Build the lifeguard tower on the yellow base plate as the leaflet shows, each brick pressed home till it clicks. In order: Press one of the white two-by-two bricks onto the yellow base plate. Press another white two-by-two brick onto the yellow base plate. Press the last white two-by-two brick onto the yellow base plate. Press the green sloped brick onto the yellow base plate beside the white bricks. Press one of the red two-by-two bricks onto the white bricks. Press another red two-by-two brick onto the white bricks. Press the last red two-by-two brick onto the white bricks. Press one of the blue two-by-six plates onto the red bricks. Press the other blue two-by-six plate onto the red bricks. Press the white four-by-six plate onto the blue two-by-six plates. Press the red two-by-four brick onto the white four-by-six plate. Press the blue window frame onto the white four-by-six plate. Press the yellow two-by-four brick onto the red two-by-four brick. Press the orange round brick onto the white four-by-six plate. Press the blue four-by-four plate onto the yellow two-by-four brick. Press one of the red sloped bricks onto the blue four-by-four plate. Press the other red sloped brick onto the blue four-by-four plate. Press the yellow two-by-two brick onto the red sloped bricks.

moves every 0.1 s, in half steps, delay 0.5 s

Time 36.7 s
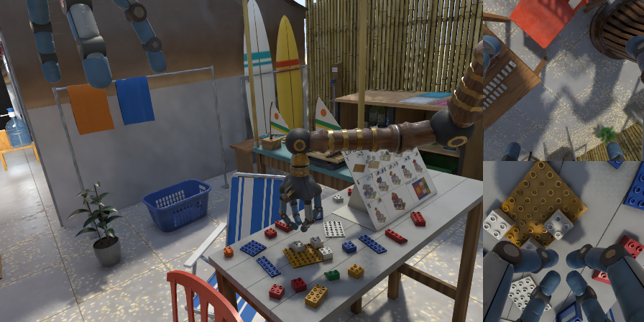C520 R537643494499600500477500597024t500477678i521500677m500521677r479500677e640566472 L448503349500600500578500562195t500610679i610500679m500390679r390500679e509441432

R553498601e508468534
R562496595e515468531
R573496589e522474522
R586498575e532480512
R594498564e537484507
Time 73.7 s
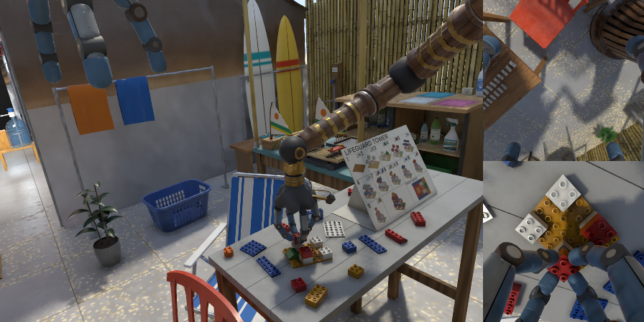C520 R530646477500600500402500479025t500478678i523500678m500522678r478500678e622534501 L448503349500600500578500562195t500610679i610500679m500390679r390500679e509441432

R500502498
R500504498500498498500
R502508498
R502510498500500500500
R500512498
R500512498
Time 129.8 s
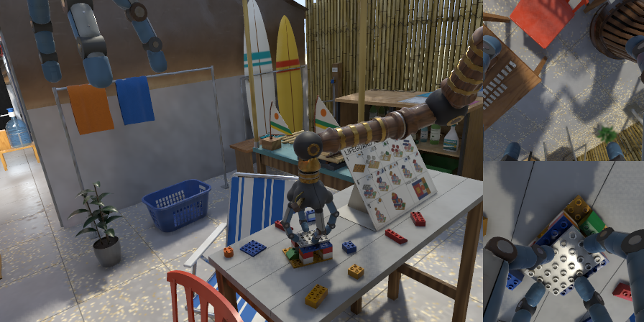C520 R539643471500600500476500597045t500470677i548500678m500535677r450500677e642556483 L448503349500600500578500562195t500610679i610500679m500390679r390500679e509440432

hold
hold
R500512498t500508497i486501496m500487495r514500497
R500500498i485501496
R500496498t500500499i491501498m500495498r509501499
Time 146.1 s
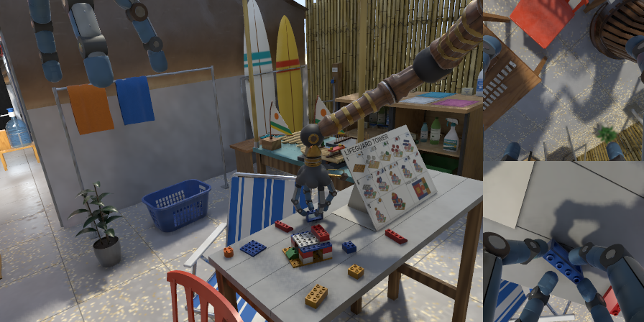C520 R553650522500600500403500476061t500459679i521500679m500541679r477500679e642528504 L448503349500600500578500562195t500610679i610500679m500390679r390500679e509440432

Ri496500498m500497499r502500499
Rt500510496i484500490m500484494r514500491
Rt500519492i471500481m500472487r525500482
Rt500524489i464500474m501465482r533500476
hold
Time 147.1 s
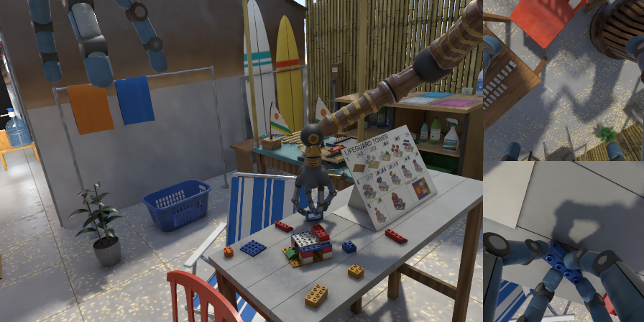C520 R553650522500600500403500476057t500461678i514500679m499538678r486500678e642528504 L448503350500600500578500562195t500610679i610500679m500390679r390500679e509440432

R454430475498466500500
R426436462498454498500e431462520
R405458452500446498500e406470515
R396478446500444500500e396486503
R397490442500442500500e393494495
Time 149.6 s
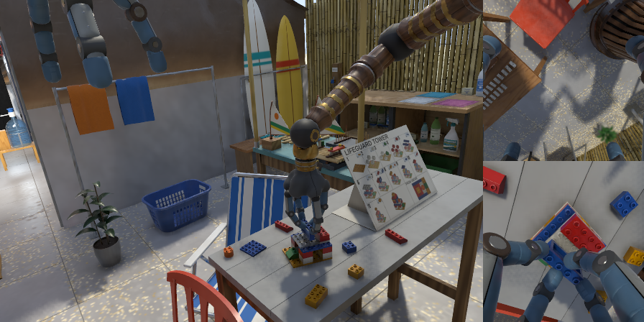C520 R537634471500600500523500403057t500462678i514500679m499538678r486499678e618511511 L448503349500600500578500562195t500610679i610500679m500390679r390500679e509441432

R502506498
R503508496
R502510498
R500510498
R500512498
R502516498
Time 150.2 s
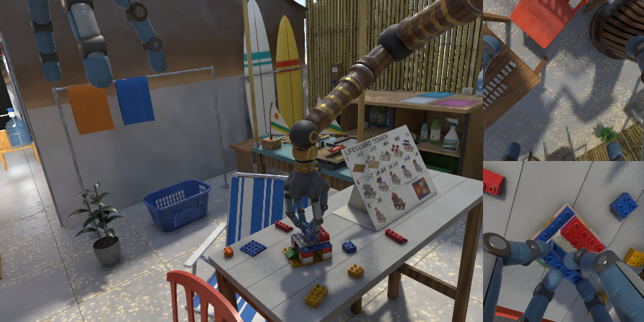C520 R537634471501600501523501403057t500462678i514500679m500538678r486500678e616511510 L448503349500600500578500562195t500610679i610500679m500390679r390500679e509440432

R502514498
hold
Rt500522489i465500475m500466483r532500477
hold
R502510498
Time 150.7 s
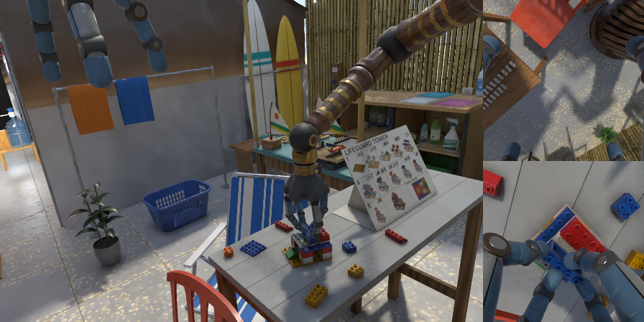C520 R537637471501600501523501403057t500462678i514500679m500538678r486500678e616512510 L448503349500600500578500562195t500610679i610500679m500390679r390500679e509441432

R502504498
R500498498t500517493i473500483m500474489r525500484
R500498498t500506498i490500495m500491497r509500495
R500496498t500499500i501500500m500501500r499500500
Rt500499500
R502496498t500499499i501500499m500501499r499500499
R502490498t500498499i502500499m500501499r499500499
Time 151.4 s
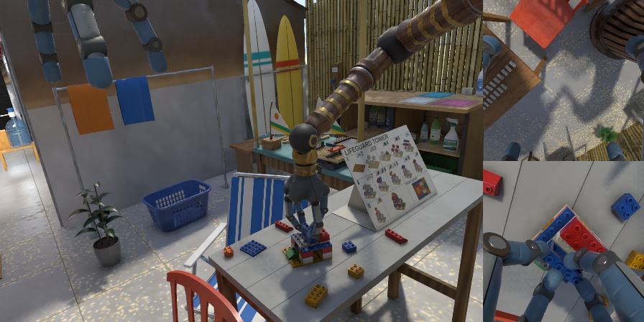C520 R537636471501600501523501403057t500462678i514500679m499538678r486500678e616512510 L448503349500600500578500562195t500610679i610500679m500390679r390500679e509441432

R500484498t500494500i507500499m500505500r493500499
R500474498t500487501i519500500m500512501r480500500
R500468498498500502500t500489501i523500500m500510501r475500501
R500470498t500494500i524500500m501506500r476500501
R503478496t500501500m501500500
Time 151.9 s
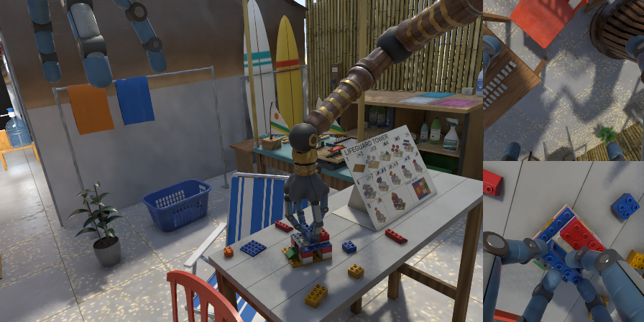C520 R537635471501600501523501403062t500459678i517500679m499541678r483500678e616512510 L448503349500600500578500562195t500610679i610500679m500390679r390500679e509440432

R502488498t500503500m500497500
Rt500504500m500496500
R500498498t500504500m500496500
R500498498500500502500t500504500
hold
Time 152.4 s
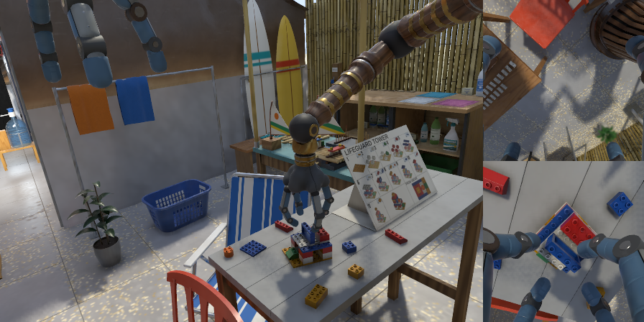C520 R537628471500600500523500403083t500448678i543500678m500551679r456500678e618508512 L448503349500600500578500562195t500610679i610500679m500390679r390500679e509440432

hold
Rt500500501i501500501m500500501r499500501
Rt500491504i515500504m500509503r485500504
Rt500473506i546500504m500530505r454500504
Rt500453503i579500491m500549502r421500491
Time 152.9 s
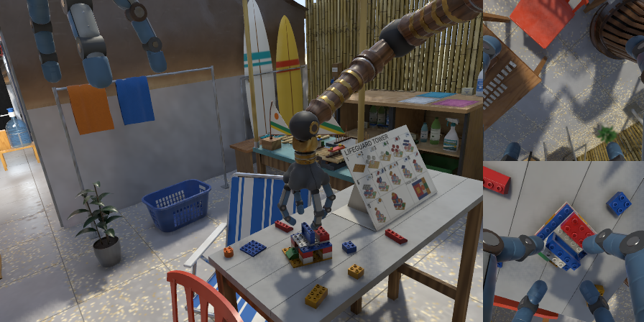C520 R537628471500600500523500403072t500454678i546500678m500546679r454500678e619507512 L448503349500600500578500562195t500610679i610500679m500390679r390500679e509440432

Rt500448497i582500477m500549498r418500477
Rt500465495m500538495
Rt500481496
Rt500491498i511500491r489500491
hold
hold
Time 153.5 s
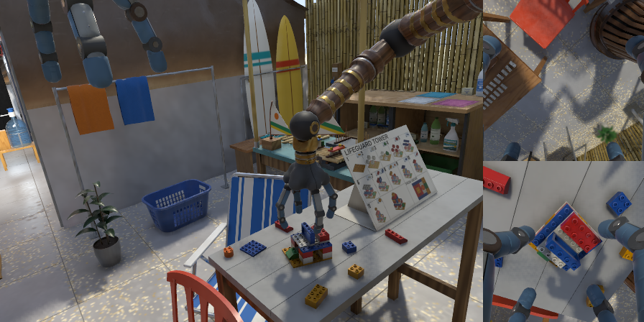C520 R537628471500600500523500403142t500419684i603500681m500581684r397500681e619507512 L448503349500600500578500562195t500610679i610500679m500390679r390500679e509440432

R499500484500504500500t500514500m500495500
R498500467500510500500m500490500e483508495
R497498449500518500500m500489500e477520490
R494498432500526500500t500507499m500490499
R490500409500538500500t500505499m500490499
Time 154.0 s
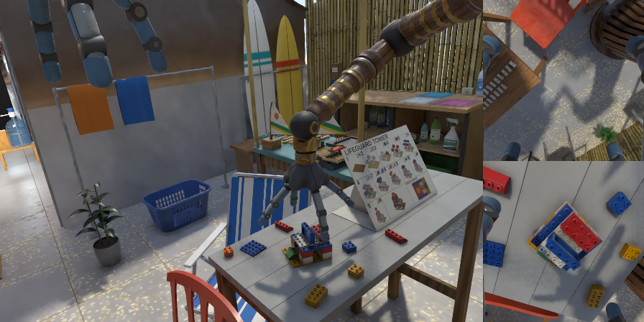C520 R537628471500600500523500403195t500388679i645500658m500609679r355500658e619507512 L448503349500600500578500562195t500610679i610500679m500390679r390500679e509440432

R489500394502550500500t500505500m500490500
R490504390502556500500t500506500m500488500
R489512392500558500500t500507500m500488500
R490532399500556500500t500508500m500489500
R492550409500552500500t500508500m500488500e476586441
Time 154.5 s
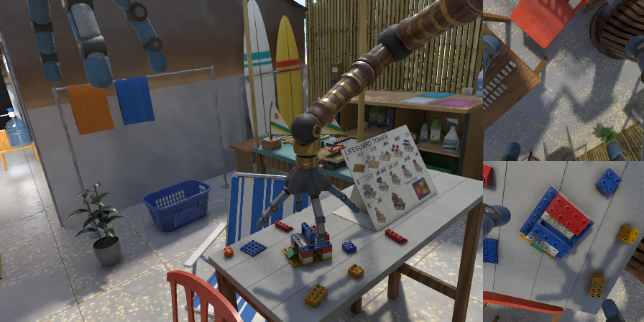C520 R536628458500600500506500400171t500405679i646500657m500595679r354500657e615515509 L448503349500600500578500562195t500610679i610500679m500390679r390500679e509441432

R493560436500542500500t500507500m500488500e487570449
R496560465500530500500t500507500m500488500
R501548484500520502500t500508500m500488500
R503534494500512502500t500508500m500488500
R503524496500506502500t500508500m500488500
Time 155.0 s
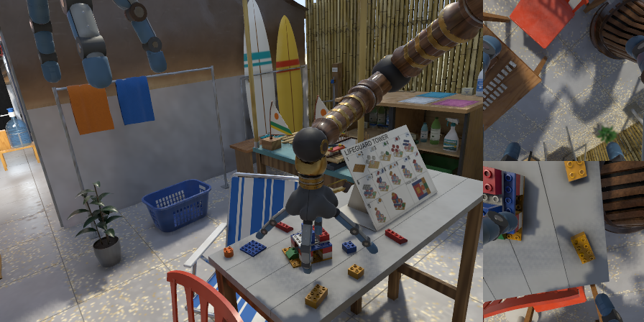C520 R533633429500600500454500411144t500415679i646500657m500579679r354500657e607539495 L448503349500600500578500562195t500610679i610500679m500390679r390500679e509441432

R502516498t500510500m500488500
R502510498t500512500m500488500
R500506498t500512500m500495500
Rt500512500m500495500
Rt500512500
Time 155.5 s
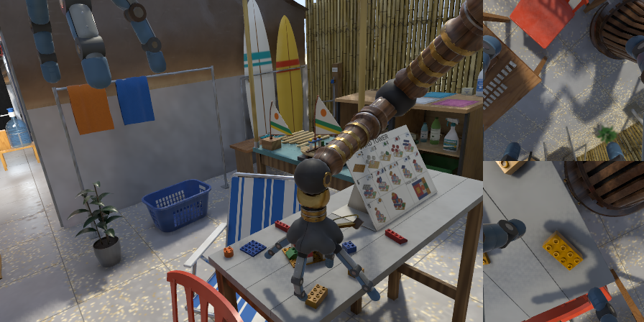C520 R532647422501600500435500424115t500427679i646500657m500561679r354500657e608548487 L448503349500600500578500562195t500610679i610500679m500390679r390500679e509441432

Rt500501500m500496499
R502500500t500508498i496500504m500485496r504500504
Rt500504500i501500500m500499500r500501500
Rt500507498i498500502m500493498r502500502
Rt500501501i501500499m500507502r499500499
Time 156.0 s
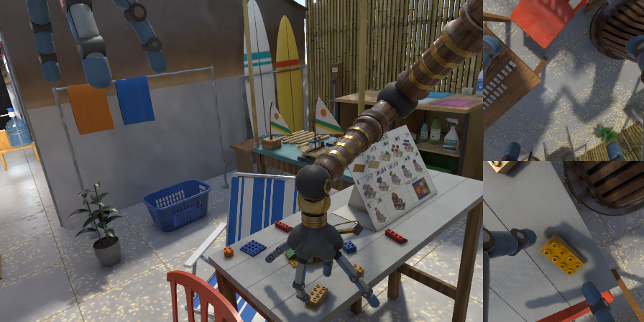C520 R532649422500600500434500424086t500444679i646500657m500549679r354500657e609549487 L448503349500600500578500562195t500610679i610500679m500390679r390500679e509441432

Rt500500501i501500499r497500497
Ri504500496
hold
Rr496500496
Rm500501500r496500496
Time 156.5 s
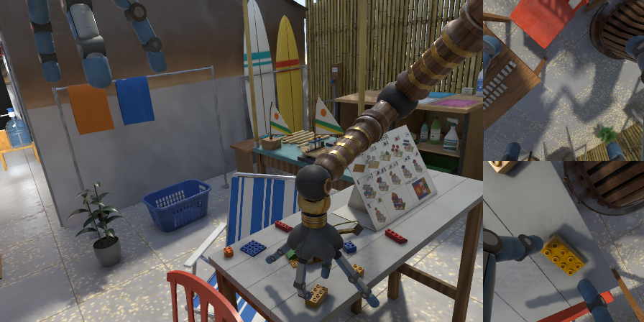C520 R532649422500600500435500424069t500453678i644500659m500541677r357500660e609549487 L448503349500600500578500562195t500610679i610500679m500390679r390500679e509441432

R504506501i504500496
R504520501
R502526498
R502520498i503500497r497500497
R502514500t500506500m500494500
R502510500t500511500m500489500
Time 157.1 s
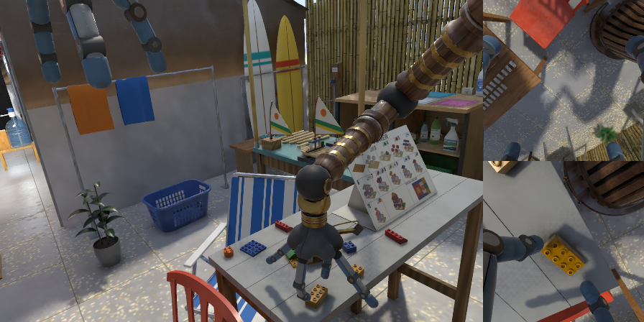C520 R532649422500600500435500424075t500452679i643500660m500547679r357500660e609549487 L448503349500600500578500562195t500610679i610500679m500390679r390500679e509441432

Rt500512500m500488500r497500497
R500500498t500512500m500488500
Rt500504498i503500497m500494497
Rt500513493i500500499m500480491r499500499
R502502498t500522488i497500503m500468483r503500502
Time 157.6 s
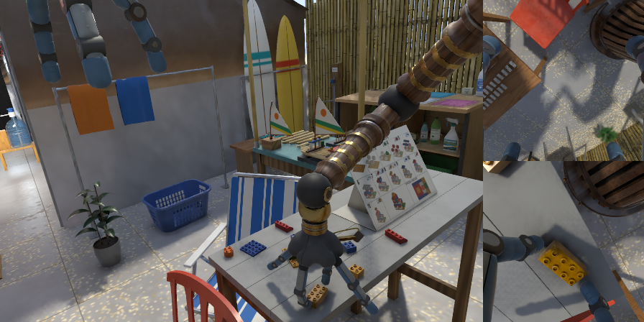C520 R533655423500600500434500424070t500455679i643500661m500545679r357500661e609551485 L448503349500600500578500562195t500610679i610500679m500390679r390500679e509441432

Rt500525487i494500505m500465481r507500505
Ri494500505m500465481r507500505
Ri493500505r504500503
Rt500524489i494500504m500465482r501500501
Ri496500503
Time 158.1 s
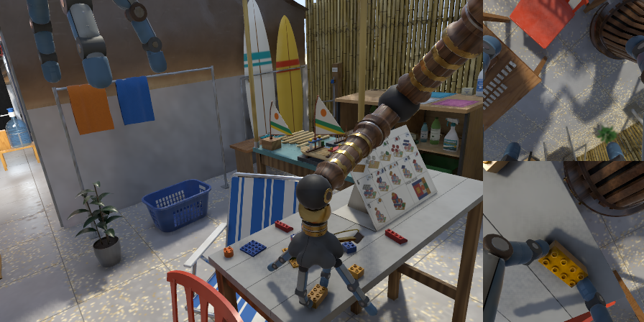C520 R533655423500600500434500424058t500462679i640500663m500539679r359500662e609551485 L448503349500600500578500562195t500610679i610500679m500390679r390500679e509441432

Ri495500503r499500499
R500496498
R500486498i498500501
R502470500500498500500i497500502r503500502
R504450503500490500500i496500502r505500503
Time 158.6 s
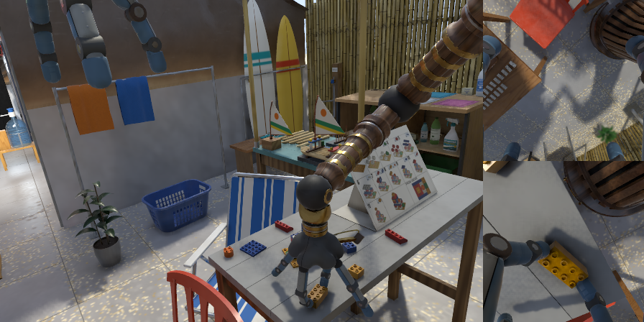C520 R533655423500600500434500424057t500463678i631500670m500539679r371500671e609551485 L448503349500600500578500562195t500610679i610500679m500390679r390500679e509441432

R504432509500482500500
R508416524500470500500i498500501r502500501e491436547
R512408543500460498500i498500501r501500501e495416560
R522420567500454498500i497500501r502500501e512406565
R529442589500452498500i497500501r501500500
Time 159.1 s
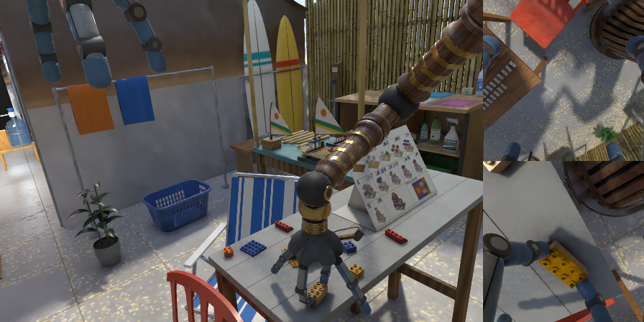C520 R533651423500600500436500423057t500463678i627500672m500539679r372500671e609548487 L448503349500600500578500562195t500610679i610500679m500390679r390500679e509441432

R532466601500450498500i497500501r498500498
R534484606498450500500i496500501r500500499
R533496608498452500500i496500502r503500501
R532504605500456498500r506500503
R528510591500464498500r506500503
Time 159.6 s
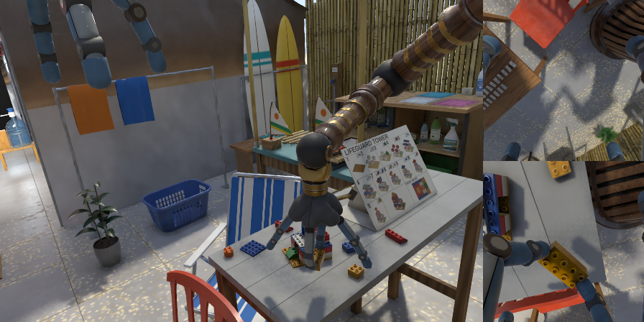C520 R536629435500600501466500406057t500463678i621500675m500539679r376500674e612527503 L448503349500600500578500562195t500610679i610500679m500390679r390500679e509441432

R522514571500474500500r506500503
R516518546502484500500
R508520524502490500500
R504518509
R502514500500498500500e490504498
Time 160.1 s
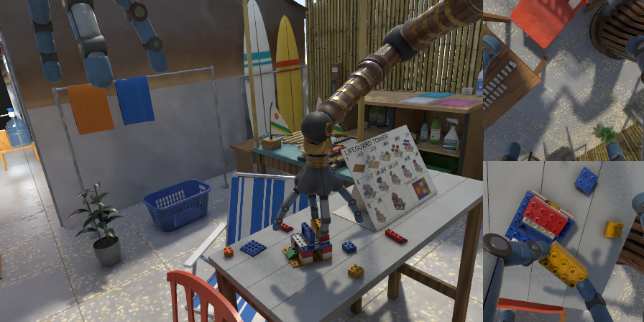C520 R544627464500600500511500401057t500463678i616500677m500539679r380500675e624507512 L448503349500600500578500562195t500610679i610500679m500390679r390500679e509441432

R501510496
R500506498
hold
R500500498
hold
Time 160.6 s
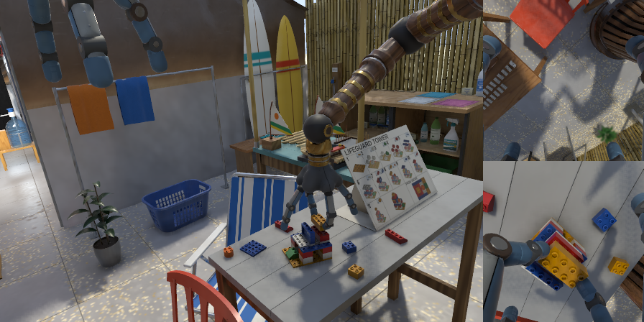C520 R547632473500600500523500403057t500463678i616500677m500539679r384500677e626506513 L448503349500600500578500562195t500610679i610500679m500390679r390500679e509441432

hold
hold
hold
R499498496
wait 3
R500500498
R500502500500498500500
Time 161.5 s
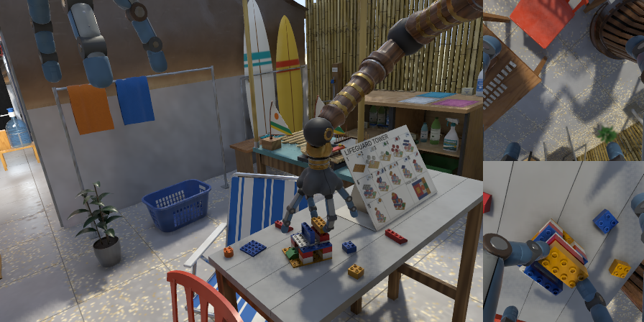C520 R547634473500600500523500403057t500463678i616500677m500539679r384500677e625507513 L448503349500600500578500562195t500610679i610500679m500390679r390500679e509441432

R500504500
R500508498
R501512496
R500514498
R500520498
R502524498
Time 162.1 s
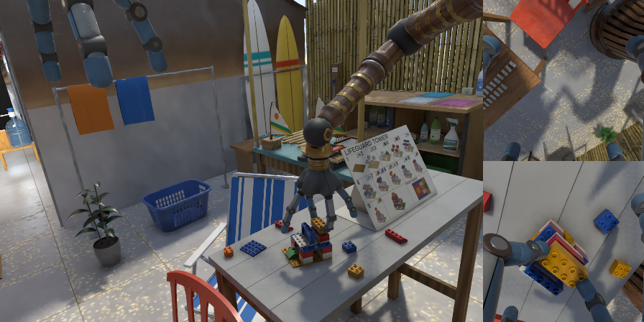C520 R547635474500600500524500403057t500463678i616500677m500539679r384500677e625507513 L448503349500600500578500562195t500610679i610500679m500390679r390500679e509441432

R502522498
hold
hold
R502508498
R500498498t500518492m500473488
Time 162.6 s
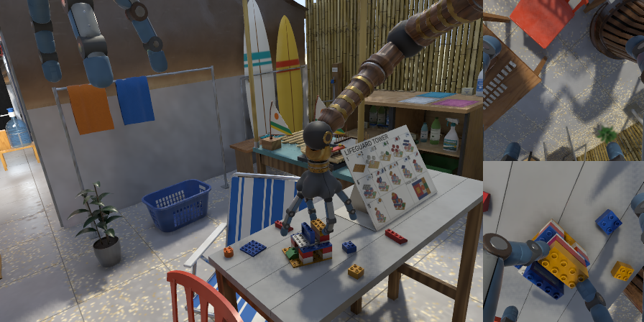C520 R547637473500600500524500403056t500463678i616500677m500539678r384500677e625509512 L448503349500600500578500562195t500610679i610500679m500390679r390500679e509441432

R500498498t500506498m500490497
R500498498t500499500m501500500
R501496496t500499500m500501500
R501494496t500499500m500501500
R500490498t500499499m500501499
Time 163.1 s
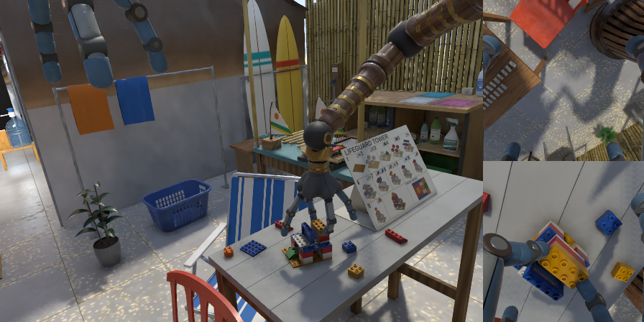C520 R547636473500600500524500403057t500463678i616500677m500539678r384500677e625509512 L448503349500600500578500562195t500610679i610500679m500390679r390500679e509441432

R502484498t500495499i506500497m500504499r494500497
R500478498t500494500i517500491m500505500r483500491
R494472499500504500500t500501501i529500480m499499501r470500480
R469472501500514500500t500510501m499491501
R438478503500524498500i515500488m500489500r485500488
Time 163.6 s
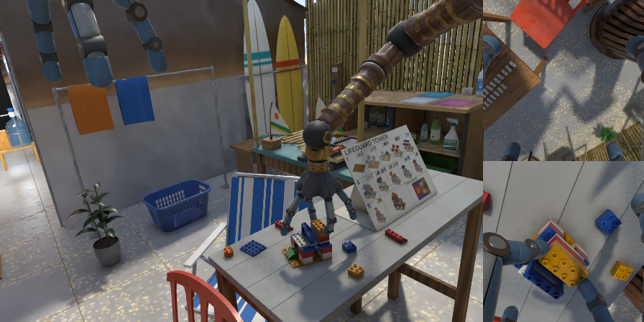C520 R547635473500600500524500403062t500460678i616500677m501542679r384500677e625508512 L448503349500600500578500562195t500610679i610500679m500390679r390500679e509441432

R409486506500536498500t500504500m500492500e431520485
R391492507500548500500t500506498i500500501m500490497r501500501e422528480
R387494506502556500500t500502500i501500500m500499500r499500500e420534473
R389496504502558500500t500503499i500500501m500496499e420534469
R393498507502560502500t500509496i497500502m500486494r505500504e421532465
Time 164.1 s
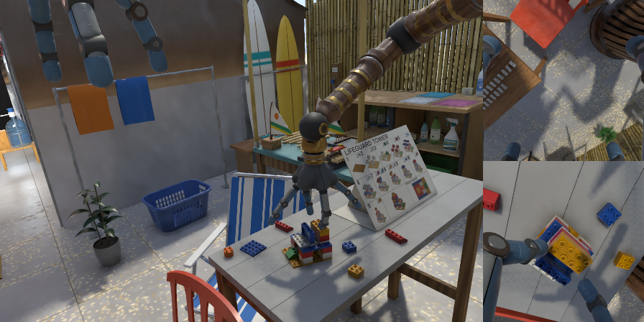C520 R540629474500600500514500401054t500464679i644500659m500538679r356500659e621507512 L448503349500600500578500562195t500610679i610500679m500390679r390500679e509441432

R395500507502560502500t500501500i500500499m500499500r501500500e422530461
R395504507502560502500t500506498i497500502m500492497r501500501e417532454
R395514507502560502500t500496503i503500498m500507504r494500494e412530447
R397530508504558503500t500501500i500500501m500498500r495500495e408528438
R403542507504554503500t500496502i502500498m500506503r495500496
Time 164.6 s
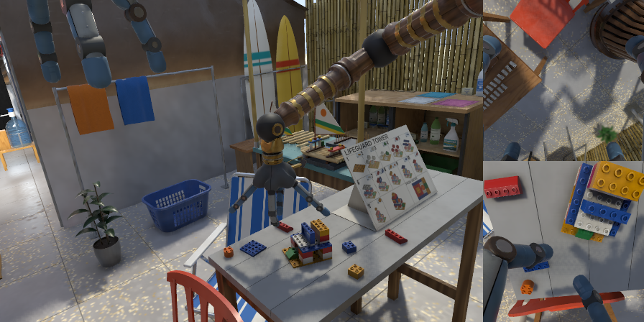C520 R509628476501600499462500408040t500470677i644500659m500529677r356500659e600515505 L448503349500600500578500562195t500610679i610500679m500390679r390500679e509440432

R428554505504544503500
R455560504504534503500
R479552502503522505500i505500496r495500496
R496538501503514505500i505500496
R501524504r498500498
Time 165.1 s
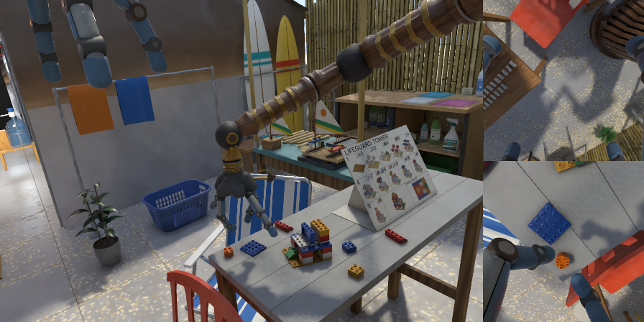C520 R480634478502600499418501442036t500471678i645500658m500527677r359500662e575523489 L448503349500600500578500562195t500610679i610500679m500390679r390500679e509441432

R502516500502502502500
R502510500
R502506498
hold
hold
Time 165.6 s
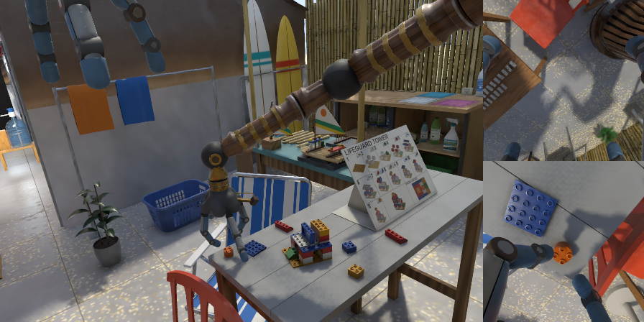C520 R473647479501600500408501460042t500469679i645500658m500531679r354500658e567530478 L448503349500600500578500562195t500610679i610500679m500390679r390500679e509440432

hold
hold
hold
R504498501
R506498501
hold
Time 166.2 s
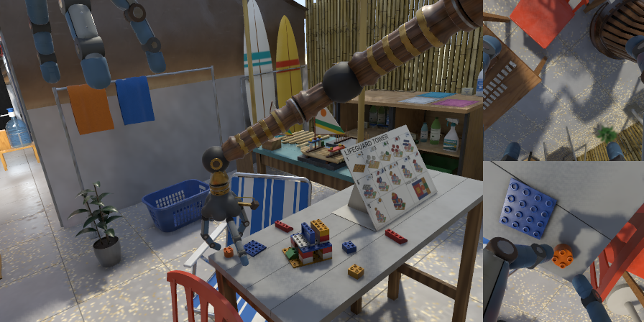C520 R473649479500600500408500461042t500469679i646500658m500531679r354500658e567531477 L448503349500600500578500562195t500610679i610500679m500390679r390500679e509440432

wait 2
R502510498
R502524498
R503524496
R504516499t500502500m500498500
R502510498t500508500m500492500e486500485
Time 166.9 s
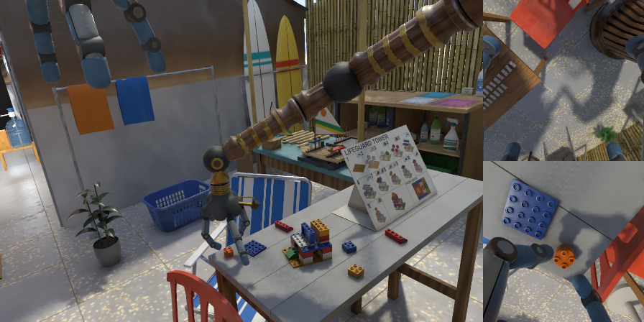C520 R474649479500600500408500461042t500469679i646500658m500531679r354500658e567531477 L448503349500600500578500562195t500610679i610500679m500390679r390500679e509440432

R504506499t500511500m500489500
R502500500t500512500m500488500
Rt500509500m500491500
Rt500502497i499500501m500495496r502500501
Rt500505494i495500504m500490492r506500505
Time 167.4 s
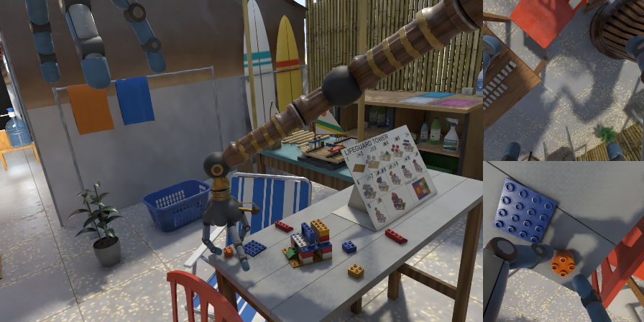C520 R474654479500600500408500461041t500470679i646500658m500530679r354500658e565533473 L448503349500600500578500562195t500610679i610500679m500390679r390500679e509440432

Rt500508493i492500507m500486490r508500506
Ri492500506m500488493r508500506
Ri492500506r508500506
Rt500509496i492500506r508500506
Ri492500505r508500505
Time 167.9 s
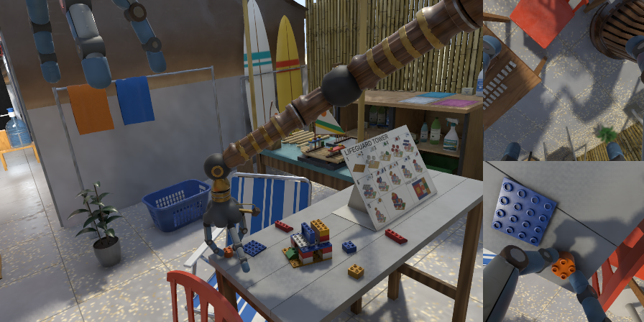C520 R474655479500600500408500461027t500477680i646500658m500524680r356500659e565533473 L448503349500600500578500562195t500610679i610500679m500390679r390500679e509440432

Ri492500505r508500505
R504496499i492500505r508500505
R504484499i492500505r508500505
R504468501500504500500i491500505r509500505
R506448501500516500500i494500503r508500504
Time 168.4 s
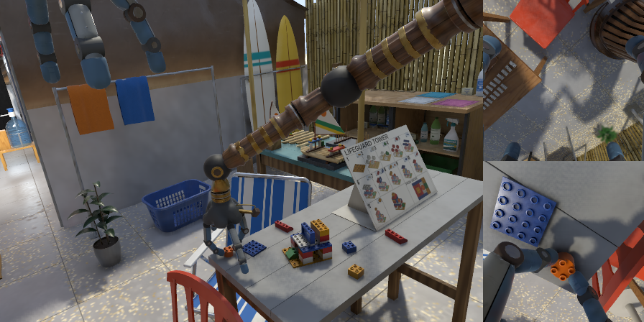C520 R473655479500600500408500461026t500477678i634500667m500523678r367500667e565533473 L448503349500600500578500562195t500610679i610500679m500390679r390500679e509440432

R511432498500530500500
R521418496500544500500i497500501r504500502e532468549
R536412492498554500500e543468555
R553426489498560500500i497500501e556480551
R567448488498560500500e563496542
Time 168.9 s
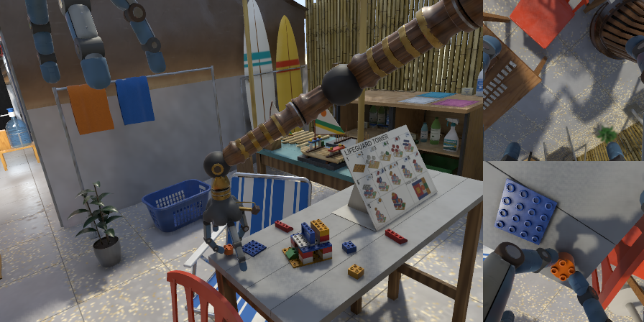C520 R474650479500600500407500463026t500477678i621500675m500523678r379500675e568531478 L448503349500600500578500562195t500610679i610500679m500390679r390500679e509440432

R576470485498560498500e567510533
R580486486498560498500e569518525
R580496484498560500500e572526517
R580500484498560500500e573530511
R582502483498560498500e574532507
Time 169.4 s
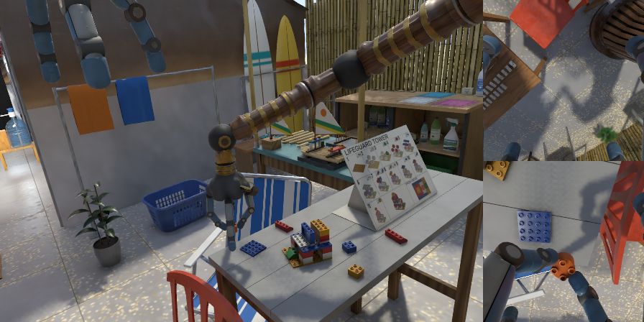C520 R483630477499600501401499510026t500477678i617500677m500523678r384500677e583524493 L448503349500600500578500562195t500610679i610500679m500390679r390500679e509440432

R584502483498560498500e577534502
R586502483498560498500e582536497
R588508484498558498500e583540491
R580520484500550498500e574540485
R565532488500540498500e559536480
